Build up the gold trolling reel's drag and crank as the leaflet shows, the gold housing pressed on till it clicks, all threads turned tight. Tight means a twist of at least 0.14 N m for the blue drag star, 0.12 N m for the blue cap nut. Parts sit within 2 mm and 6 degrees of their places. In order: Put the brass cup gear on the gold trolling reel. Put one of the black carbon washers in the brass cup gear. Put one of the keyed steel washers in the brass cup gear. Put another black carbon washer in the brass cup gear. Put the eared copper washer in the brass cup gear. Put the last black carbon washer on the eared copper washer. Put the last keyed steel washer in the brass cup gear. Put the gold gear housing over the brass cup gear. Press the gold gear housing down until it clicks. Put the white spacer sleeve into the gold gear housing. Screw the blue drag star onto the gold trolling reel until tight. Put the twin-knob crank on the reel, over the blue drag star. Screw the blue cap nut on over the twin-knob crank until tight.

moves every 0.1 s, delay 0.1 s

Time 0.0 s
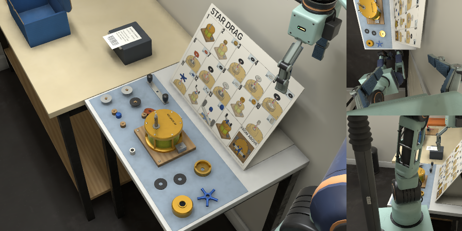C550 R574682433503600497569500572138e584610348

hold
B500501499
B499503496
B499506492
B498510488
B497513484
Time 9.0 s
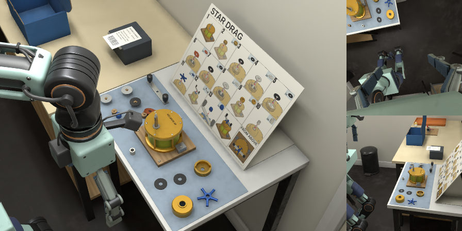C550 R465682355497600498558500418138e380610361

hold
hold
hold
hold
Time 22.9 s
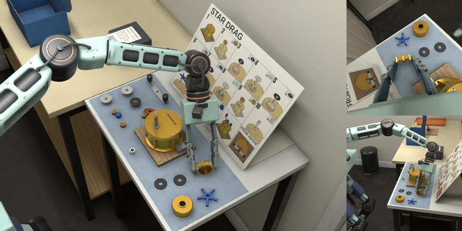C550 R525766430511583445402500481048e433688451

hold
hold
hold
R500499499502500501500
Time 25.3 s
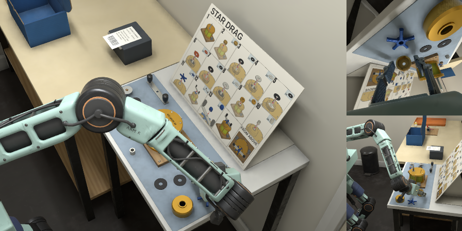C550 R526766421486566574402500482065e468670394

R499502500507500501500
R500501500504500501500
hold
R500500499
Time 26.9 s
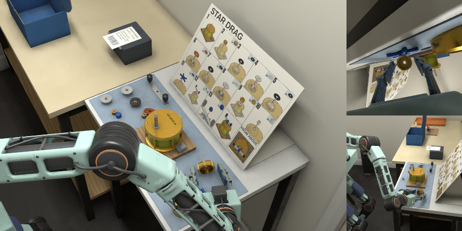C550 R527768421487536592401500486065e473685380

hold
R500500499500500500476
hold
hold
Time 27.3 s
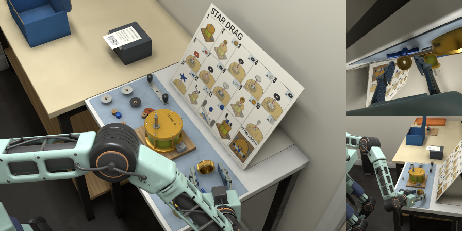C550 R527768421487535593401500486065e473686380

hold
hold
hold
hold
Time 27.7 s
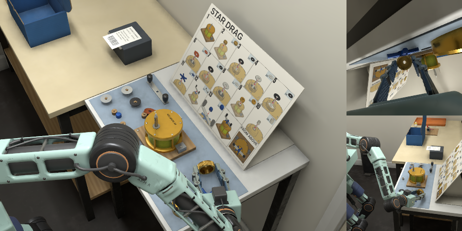C550 R527768421487535593401500486049e473686380

hold
R499496501
R499489501498500500500
R500478501494499499500
R500469501488497498500
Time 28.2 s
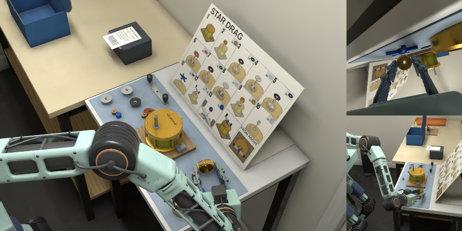C550 R527766421487536592401500486048e473683381

R498462503482495497500
R495459506478493496500e477451536
R492457509474492494500
R489458512472492493500
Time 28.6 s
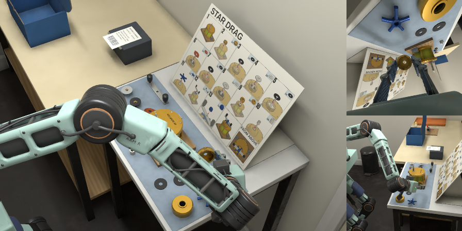C550 R526751422484558580402500480048e466664391

R484461514470492492500
R479466517469492491500
R475471522469491490500
R471478524470492490500e442478548
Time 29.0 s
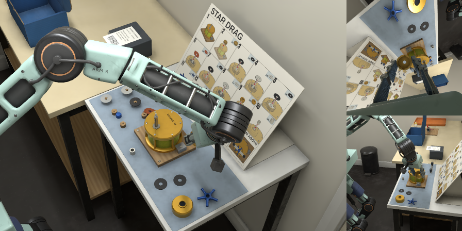C550 R519734428486588546405501469048e447644410

R468486526470492489500
R466492527471492488500
R465497528473492488500
R466501527476493488500
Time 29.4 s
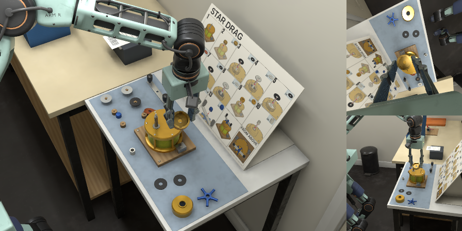C550 R506727439499600503409500458048e421636429

R468505524480494490500
R473506520485496492500
R482508513491497495500
R491508506495498498500
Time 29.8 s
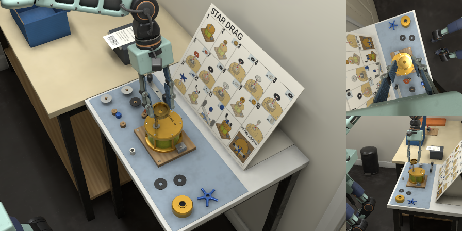C550 R493728449516595474413500450048e400640442

R497505502
R499501501
hold
hold
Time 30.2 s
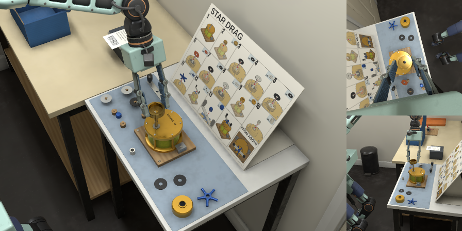C550 R491730451518594470414500448048e397642444

R500501500500498500500
R500502500500495500500
R499502500500491500500e494497499
R500501500500489500500
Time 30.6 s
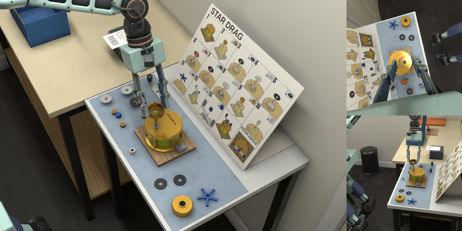C550 R490730451519594471416500445048e397641444

R499501500500489500500
R500501500500488500500
R500501500500488500500
R499501500500488500500
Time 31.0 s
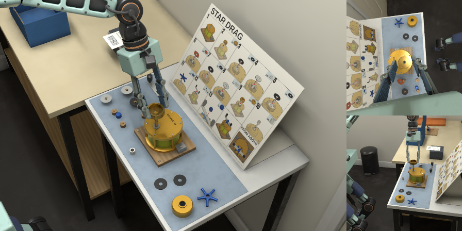C550 R490731451523594474427500432048e394638442

R499501500500488500500
R499502500500489500500
R500506500500493500500
R500510500500497500500
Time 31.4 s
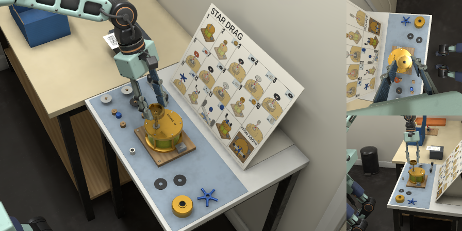C550 R490732451528594479440500420048e393634439

R501511500
R500509500
hold
hold
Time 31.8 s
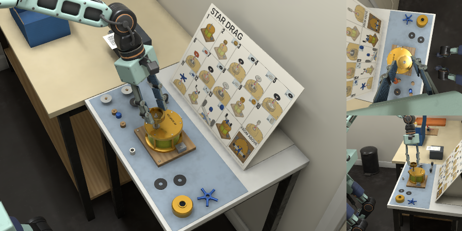C550 R490736451528594479442499418048e394635439

hold
R500504500
R500509500
R500516499
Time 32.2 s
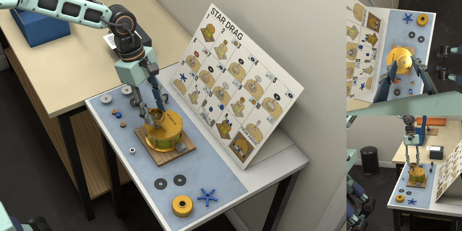C550 R490738451528594479442500418048e394636440

R500519500
R500517500
R500512500
R500506499
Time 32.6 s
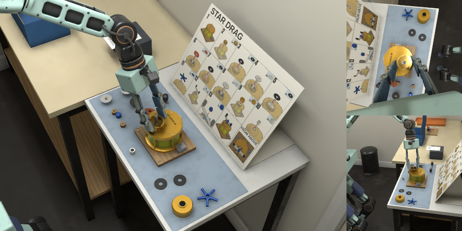C550 R490745451528594479442499418048e396638442

hold
hold
R499501500500500500513
hold
hold
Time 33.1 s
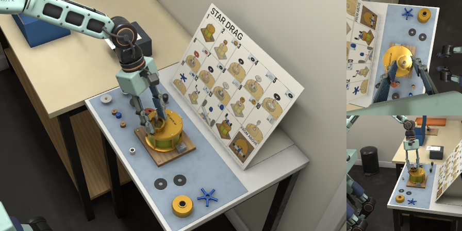C550 R490746451528594480442500418050e396639442

hold
hold
hold
R500494500
R500487500500498500500
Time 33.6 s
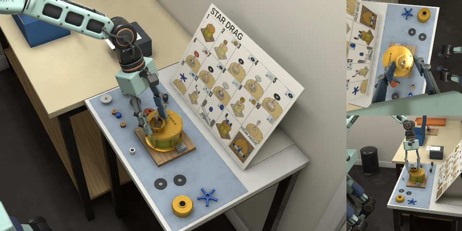C550 R490746451528594480442500418062e396639442

R501476497501494500500
R502468491501490501500
R504468480500485502500
R505476469500481502483
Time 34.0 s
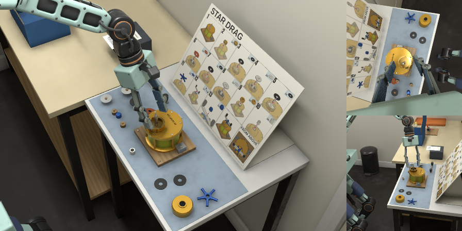C550 R490737449530594483449500414062e394632436

R507491457501476502500
R508507451501472502500
R509523452500470503500
R507534459500470503500
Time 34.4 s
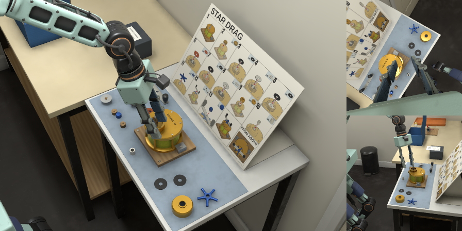C550 R493732432531595495482500402044e399620417

R505543469500471502500
R503546478499474501500e540508486
R502545486499479501500e539513492
R501540493499484501500
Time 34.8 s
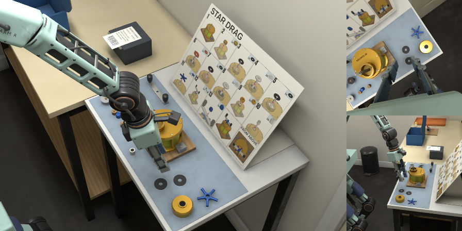C550 R495750418527596507524500403045e416620406

R500530496500489501500
R500518499500494501500
R500508500
hold
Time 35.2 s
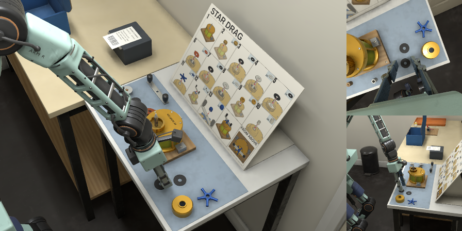C550 R496763416524597510540500409045e428624403

hold
R500504499
R500509500
R500512500
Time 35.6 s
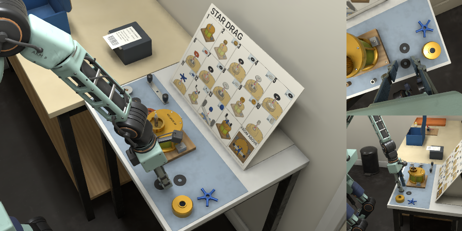C550 R496765416524597510541500409045e429625403

R500510500
R500506500
hold
hold
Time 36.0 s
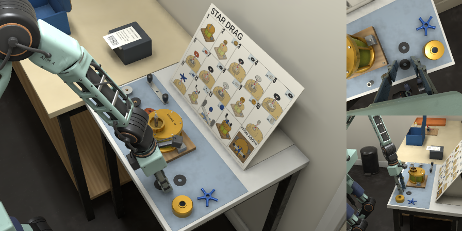C550 R496769416524597510541500409045e432627403

R500501500500500500490
R500501500500500500490
R500501500500500500490
R500501500500500500491
hold
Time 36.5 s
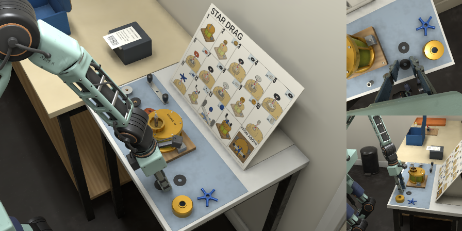C550 R496769416524597510541500409036e432627403

hold
hold
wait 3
R500500500
hold
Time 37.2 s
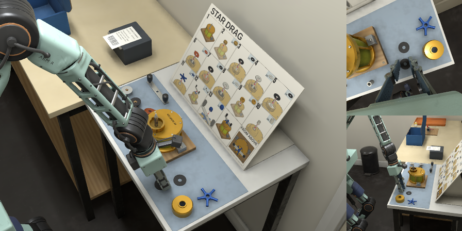C550 R495768416524597510541500409030e432627403

hold
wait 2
R500499500
R500497500500500500515
hold
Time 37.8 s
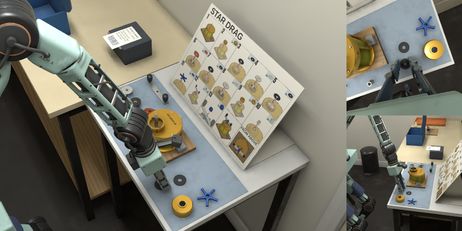C550 R495768416524597510541500409030e431627403

hold
hold
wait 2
R501501500
R502503500
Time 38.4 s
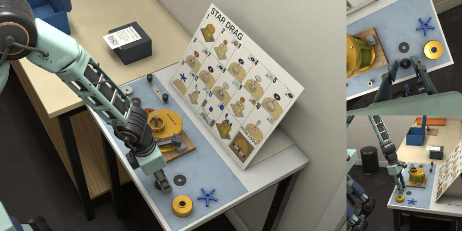C550 R495768416524597510541500409045e431626403

R502504500
R501504500
hold
R500502501
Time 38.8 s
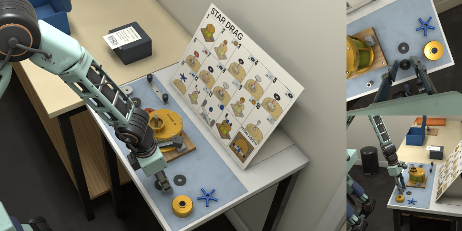C550 R496769416524597510541500409045e432627403

R500502501500499500490
R500502501500499500490
R500502501500500500490
R500502500500500500494
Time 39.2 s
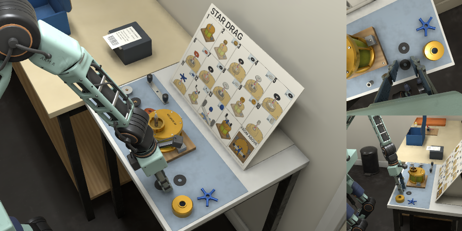C550 R496769416524597511541500409037e432627403

hold
hold
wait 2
R500496500
R500488500
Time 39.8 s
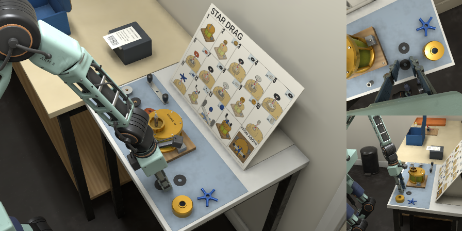C550 R496769416524597511541500409035e432627403

R500475502
R500463504
R499453511
R498449519
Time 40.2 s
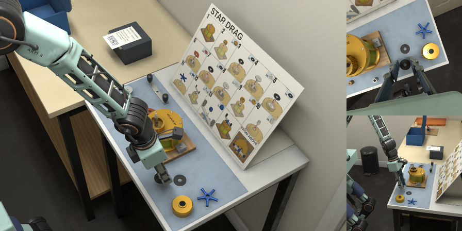C550 R496759417524597511541500409035e424623403

R497453531
R496460541
R495466548
R495471549
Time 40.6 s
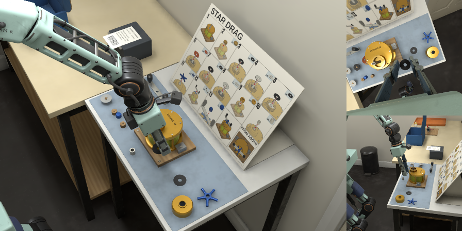C550 R495739429524597511541500409035e411617404

R496480544
R497489536
R498499524
R498506512
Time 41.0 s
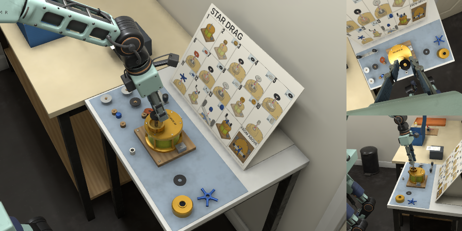C550 R493729448524597510541499409035e406618410

R499506504
hold
hold
hold
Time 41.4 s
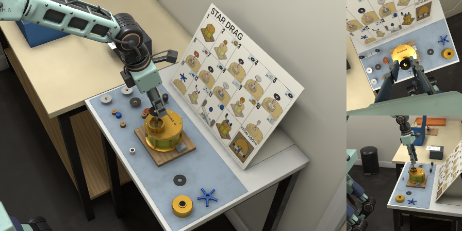C550 R492731451524597510541500409035e407619411

R501503500
R501507500
R501511500
R500513500
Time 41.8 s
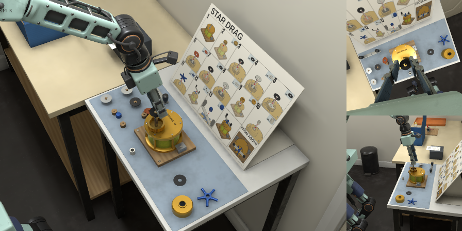C550 R493732451524597510541500409035e408619412

R499512500
R500508500
R500504500
hold
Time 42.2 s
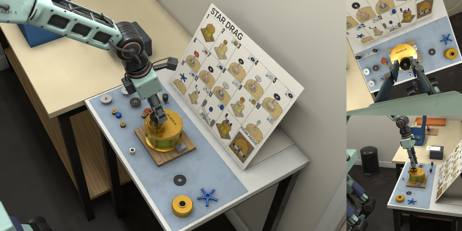C550 R493737451524597510541500409035e409621413

hold
hold
R500502500
R500505500
R500509500
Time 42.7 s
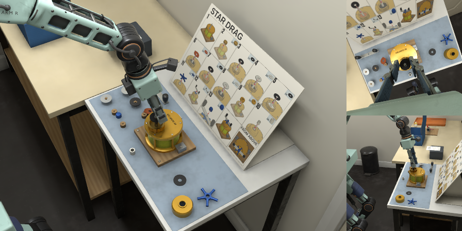C550 R493738451524597510541500409035e409621414

R500511500
R500510500
R500507500500500500510
hold
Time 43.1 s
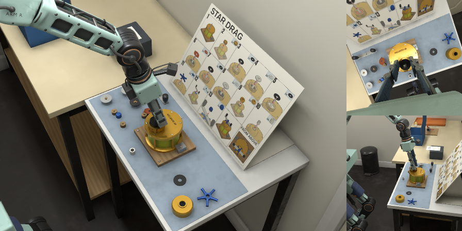C550 R493742451524597510541500409035e411622415

hold
hold
hold
hold
R500495500
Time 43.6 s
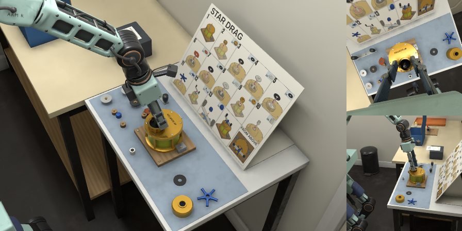C550 R493743451524597510541500409045e411622415

R499488501e493497498
R496478504500500501500e489495496
R491472508499499502500e488493494
R482476518499498503500e487494498
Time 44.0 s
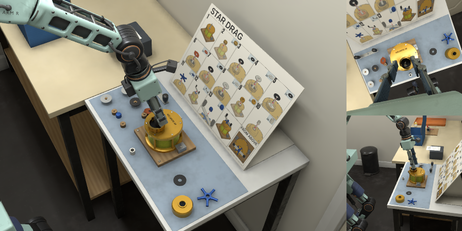C550 R492737452523597510541500409045e409621414

R473486528498497504500
R466501534497496505500
R462512538497496505500
R462520538497496506500
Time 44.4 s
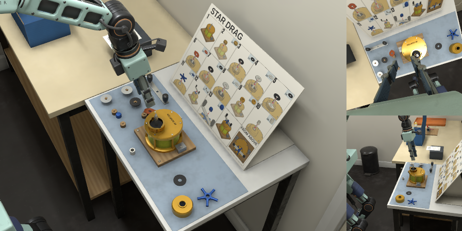C550 R481731462518598509545500411045e403620416

R463523537497496506500
R464525535497495506500
R464527535498495506500
R466530534498496505500
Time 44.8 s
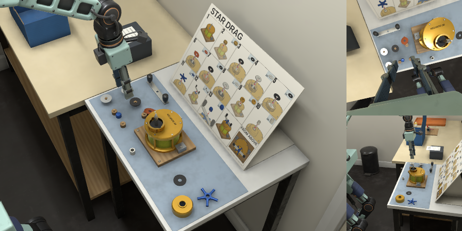C550 R465740478509599504551499414045e402625426

R469533531498497505500
R475534524498497504500
R483532517499498503500
R491524510e500515514
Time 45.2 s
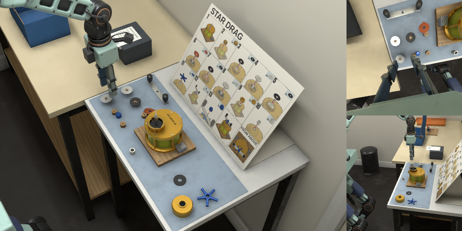C550 R452754491502600501555499417045e402635437

R496515504500499501500
R499506500
hold
R500500500
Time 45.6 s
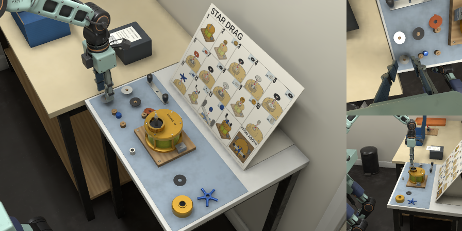C550 R450762494500600500556500417045e402639441

hold
R500501500
R500503500
R500505500
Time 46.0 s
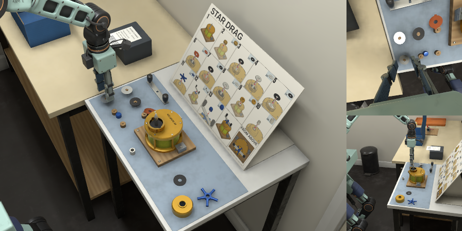C550 R450762494500600500556500417045e402639441

R500509500
R499512500
R499511500
R500507500
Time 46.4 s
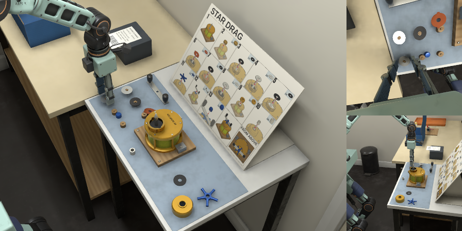C550 R449766494500600500556500417045e403641443

hold
R500501500
R500500500500500500486
hold
